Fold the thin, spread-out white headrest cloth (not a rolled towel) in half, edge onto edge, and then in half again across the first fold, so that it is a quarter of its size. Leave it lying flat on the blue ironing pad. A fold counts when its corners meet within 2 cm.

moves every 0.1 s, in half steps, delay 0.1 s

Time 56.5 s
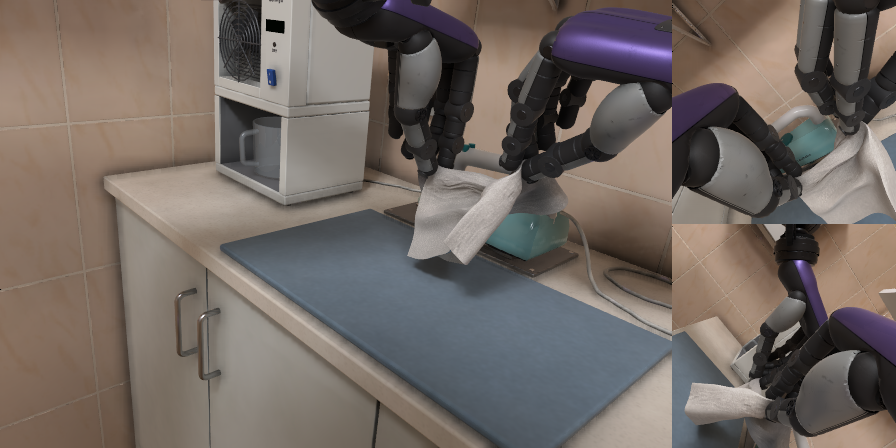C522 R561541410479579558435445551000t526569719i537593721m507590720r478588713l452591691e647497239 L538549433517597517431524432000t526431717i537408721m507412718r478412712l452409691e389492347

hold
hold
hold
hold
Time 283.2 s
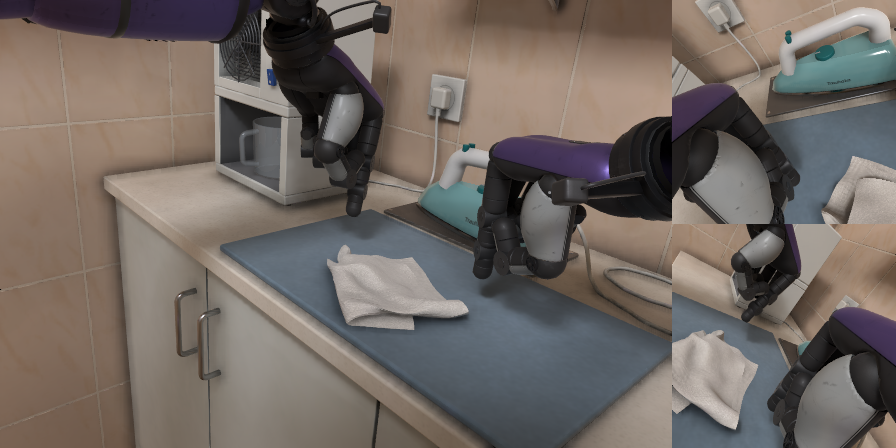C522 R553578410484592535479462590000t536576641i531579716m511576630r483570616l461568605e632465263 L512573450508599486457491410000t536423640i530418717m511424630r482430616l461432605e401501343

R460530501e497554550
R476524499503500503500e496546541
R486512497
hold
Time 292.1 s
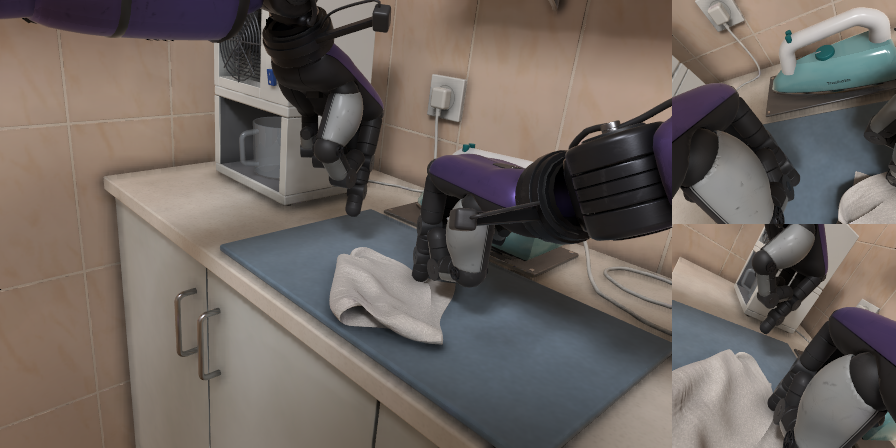C522 R538586423481591537481459589000t537577641i531581717m511576630r483570616l461568605e628475280 L512573450508599486457491410000t536423640i530418717m511424630r482430616l461432605e402501343

hold
Ri499504501
hold
hold
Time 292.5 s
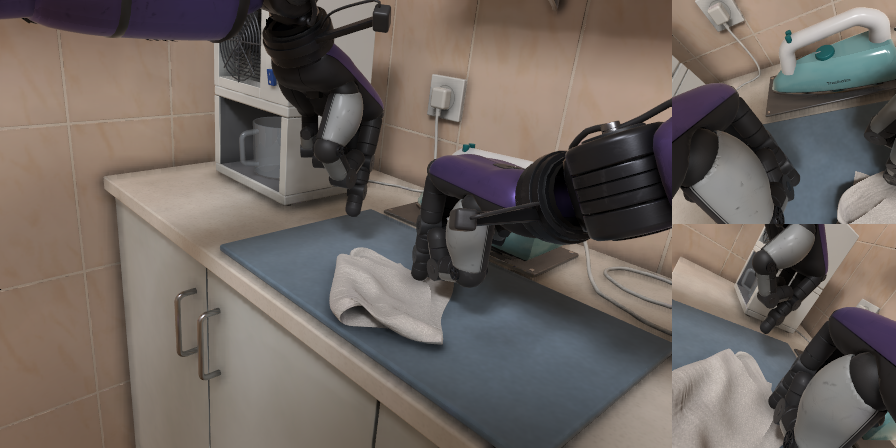C522 R538586423481591537481459589000t537577641i530584718m511576630r483570616l461568605e628475280 L512573450508599486457491410000t536423640i530418717m511424630r482430616l461432605e402501343

R500500494
R500500489
R500500483
R500500483 L494496489
R500500483
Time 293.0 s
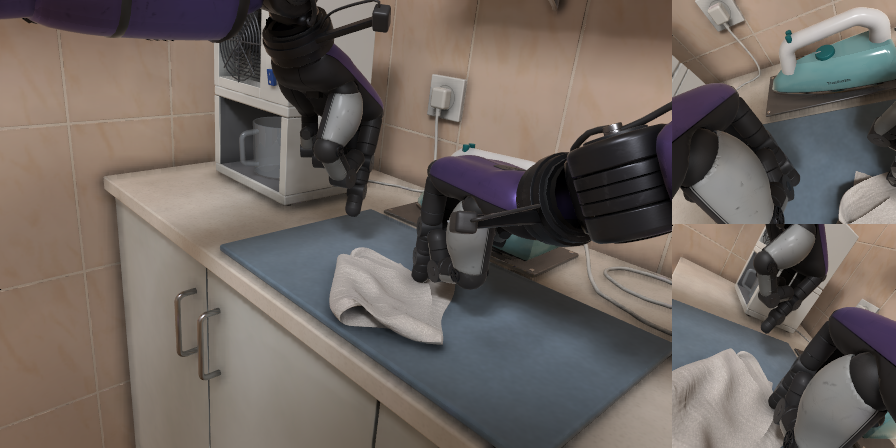C522 R538586421481591538481459589000t537577641i530584718m511576630r483570616l461568605e628476278 L512573450508599486457491410000t536423640i530418717m511424630r482430616l461432605e402501343

R500500483
R500500483
R500500483
hold
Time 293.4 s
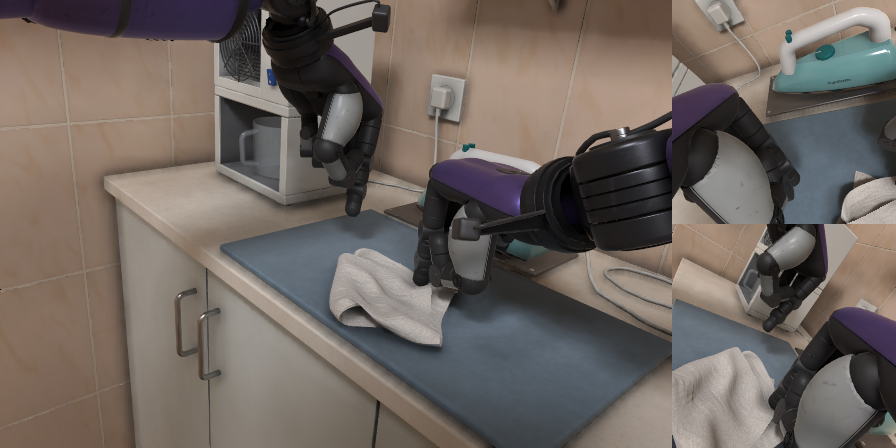C522 R538586418481591538481459589000t537577641i530584718m511576630r483570616l461568605e630476276 L512573450508599486457491410000t536423640i530418717m511424630r482430616l461432605e402501343

hold
R499500496
Ri500502500
hold
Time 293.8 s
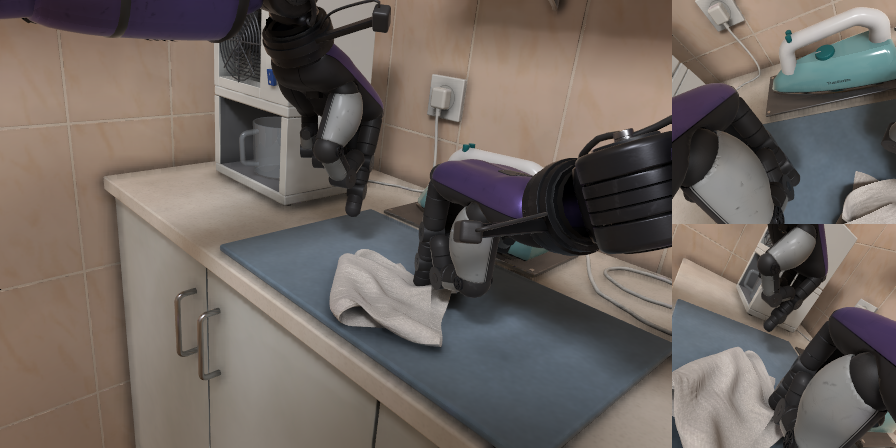C522 R538586417481591538481459589000t537577641i530585718m511576630r483570616l461568605e630476276 L512573450508599486457491410000t536423640i530418717m511424630r482430616l461432605e401501343

R498500493
R497500486i499505501
R497500483
R497500483i499506501
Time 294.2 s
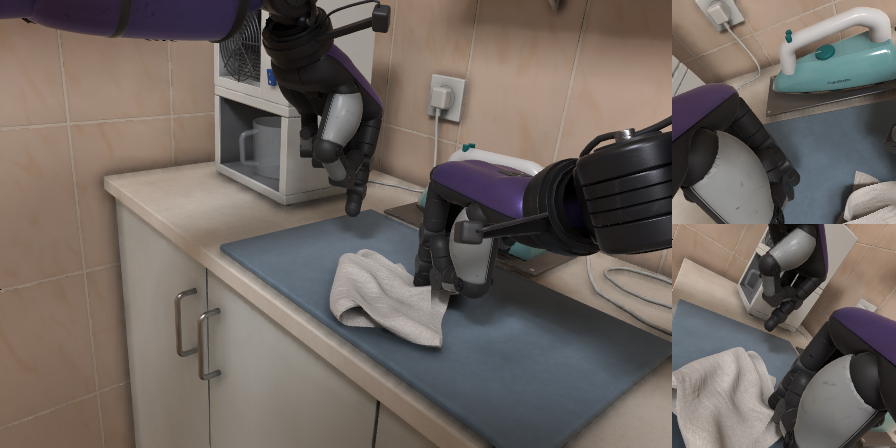C522 R538586416481591538481459589000t537577641i530583718m511576630r483570616l461568605e631476275 L512573450508599486457491410000t536423640i530418717m511424630r482430616l461432605e402501343

R496500485
R495500482i499507502
R495500482i499507502
R497500483i499507502
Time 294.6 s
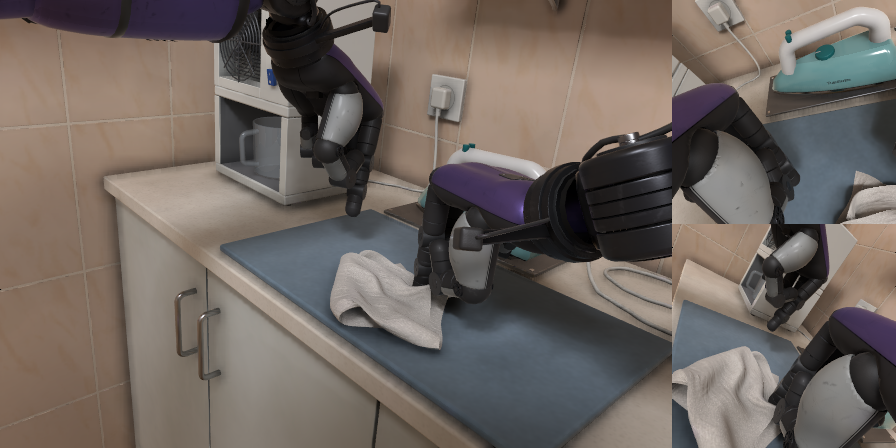C522 R537586413481591538481459589000t537577641i530585718m511576630r483570616l461568605e632477273 L512573450508599486457491410000t536423640i530418717m511424630r482430616l461432605e402501343

R497502489i499505501
hold
R499500496i499503500
hold
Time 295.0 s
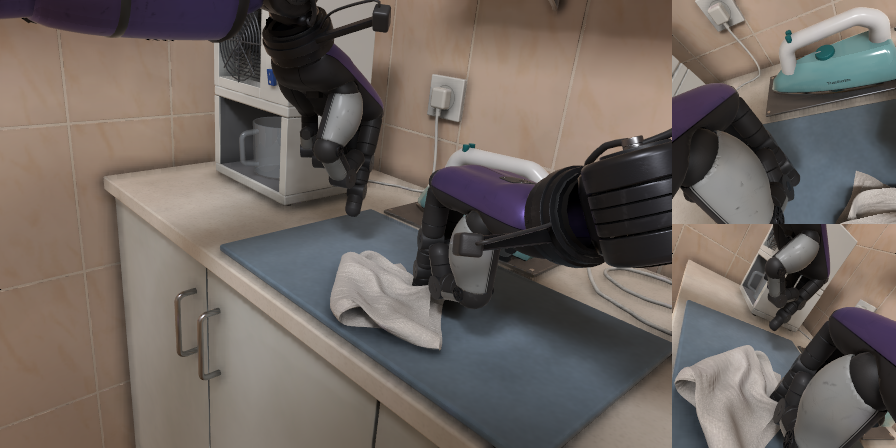C522 R537586411481591538481459589000t537577641i530587719m511576630r483570616l461568605e633477272 L512573450508599486457491410000t536423640i530418717m511424630r482430616l461432605e402501343

Ri499505501
Ri499506501
L496496490501500499500
L497496492507504496500
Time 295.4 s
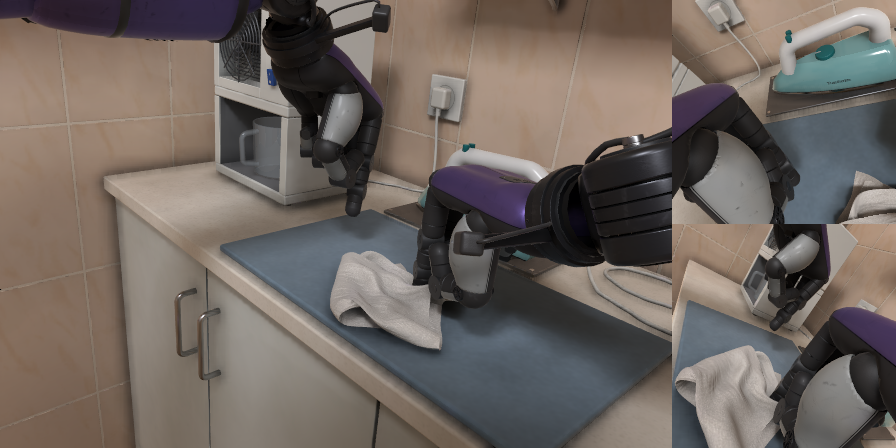C522 R537586411481591538481459589000t537577641i530586719m511576630r483570616l461568605e633477272 L512573450508599486457491410000t536423640i530418717m511424630r482430616l461432605e401501343

Ri499507502 L497496494511510494500
L499496496515516490500
Ri499505501 L503496494518520484500
L504498490520520483500
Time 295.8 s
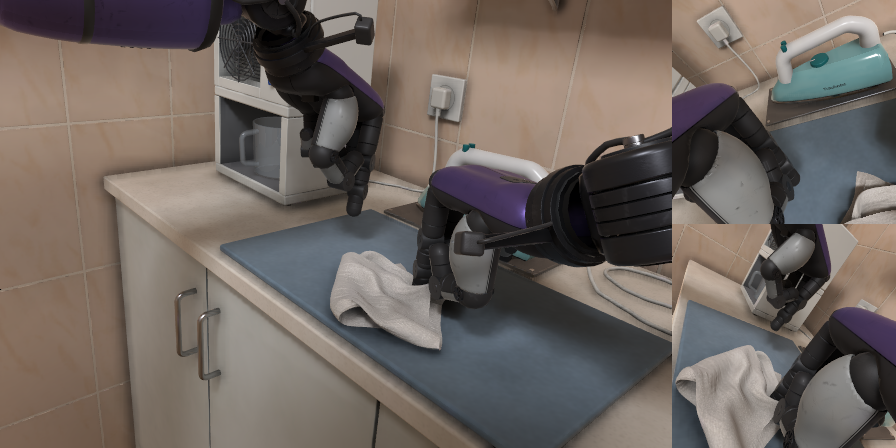C522 R537586411481591537481459589000t537577641i529588719m511576630r483570616l461568605e632477272 L512573450512599495449502414000t536423640i530418717m511424630r482430616l461432605e390501348

L504498490520522483500
L507498487520522483500
Ri499506501 L507498484517522483500
Ri499507501 L508500480517522483500
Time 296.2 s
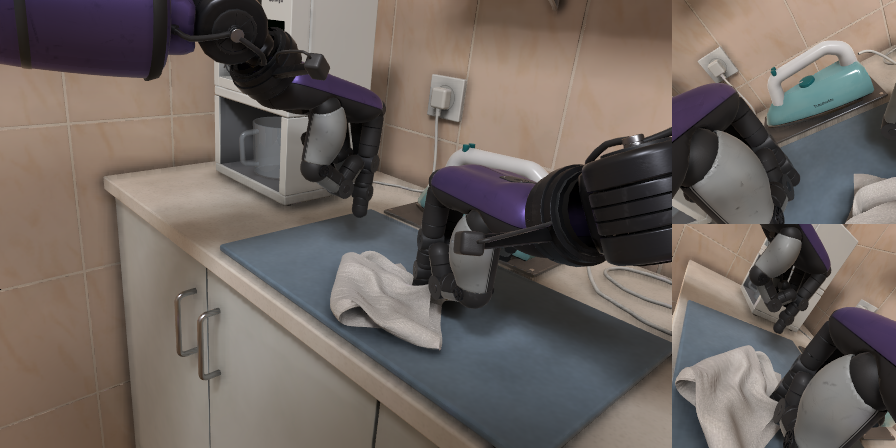C522 R537586411481591538481459589000t537577641i530586719m511576630r483570616l461568605e632477272 L514573449523597509437522425000t536423640i530418717m511424630r482430616l461432605e372505353

L514500477518522484500
L519504469518522484500
L525506460518522484500
Ri499506501 L536512446515518487500
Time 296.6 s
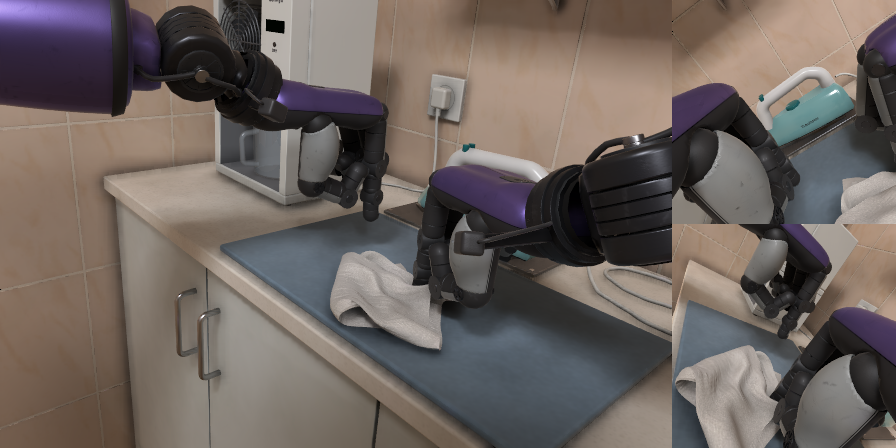C522 R537586411481591537481459589000t537577641i530587719m511576630r483570616l461568605e632477272 L519573445536591519430540441000t536423640i530418717m511424630r482430616l461432605e361512355

L548520433510512490500
Ri499508502 L547532431503508494500
L530544443
Ri499506501 L511544463
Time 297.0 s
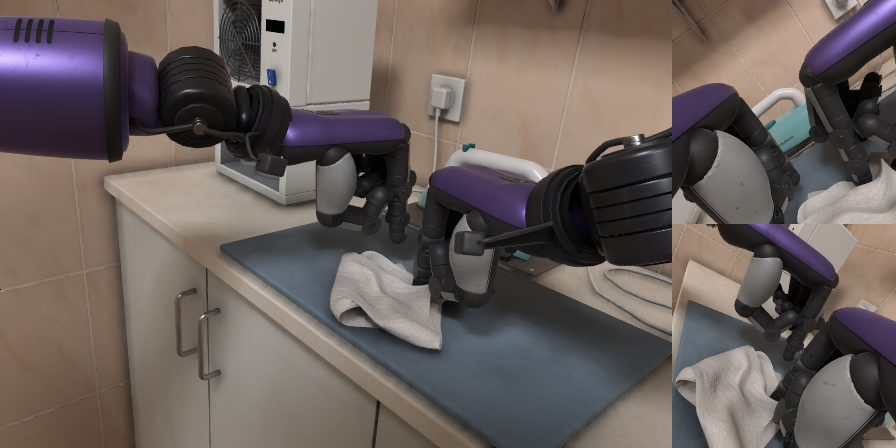C522 R537586411481591537481459589000t537577641i530587719m511576630r483570616l461568605e632477272 L528578434542588523428548450000t536423640i530418717m511424630r482430616l461432605e359522355

L502536475
L500520486
hold
L498500493500500500500
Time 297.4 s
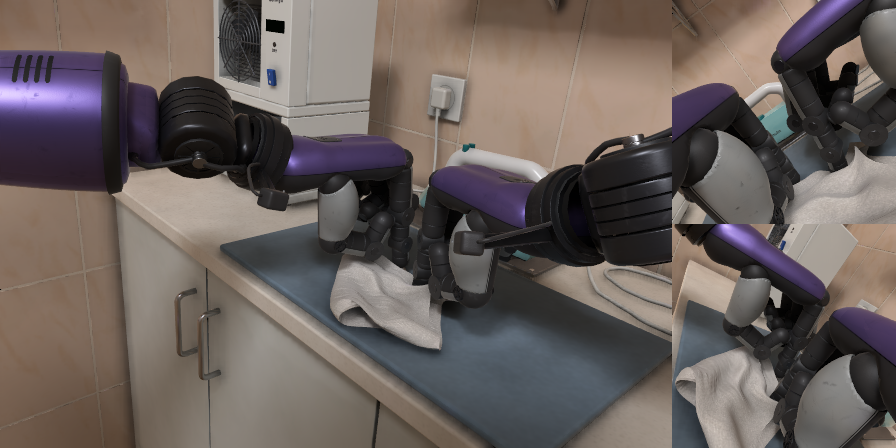C522 R537586411481591537481459589000t537577641i530586719m511576630r483570616l461568605e632477272 L529584430543588522428548450000t536423640i530418717m511424630r482430616l461432605e359529354

Ri499507501 L500498494
hold
hold
hold
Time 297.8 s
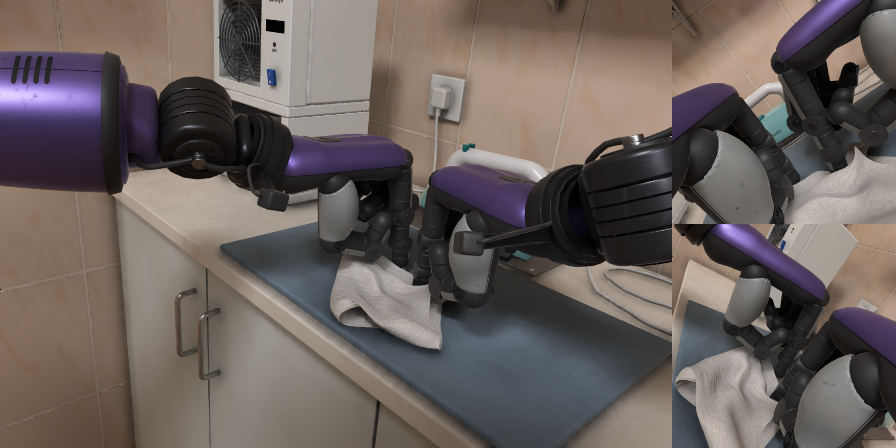C522 R537586411481591537481459589000t537577641i530587719m511576630r483570616l461568605e632477272 L529584430543588522428548450000t536423640i530418717m511424630r482430616l461432605e358529354

Ri499507502 L498500493
hold
L500502492
Ri499506501
hold
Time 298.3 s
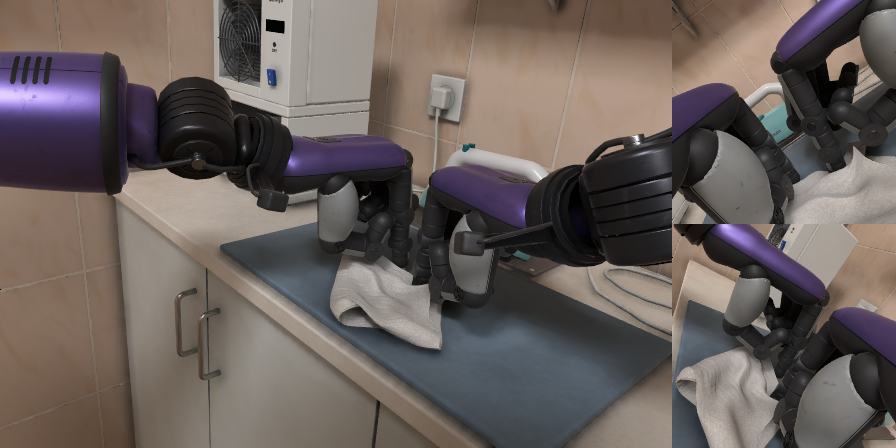C522 R537586411481591537481459589000t537577641i529588719m511576630r483570616l461568605e632477272 L529584430543588522428548450000t536423640i530418717m511424630r482430616l461432605e358529354

Ri499505501
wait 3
R500502497
L500502494
L500504494
L499504496
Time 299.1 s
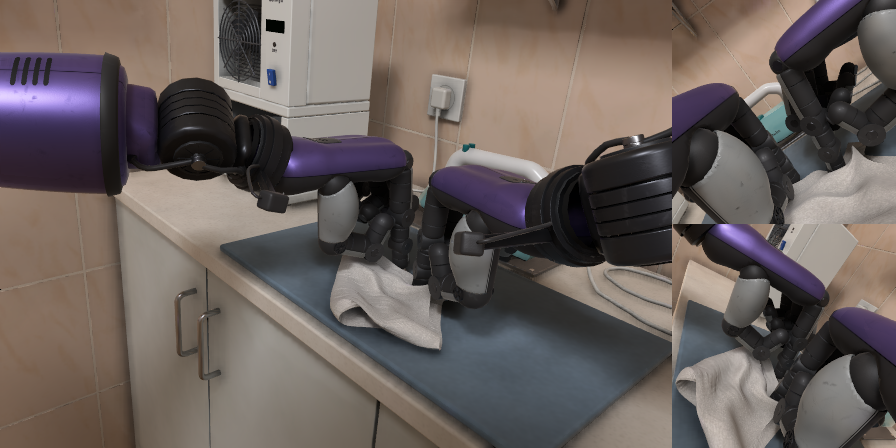C522 R537586411481591538481459589000t537577641i530587719m511576630r483570616l461568605e633477272 L529585430543588522428548450000t536423640i530418717m511424630r482430616l461432605e358529354

L499504496
hold
Ri499505501 L500502494
L500502494
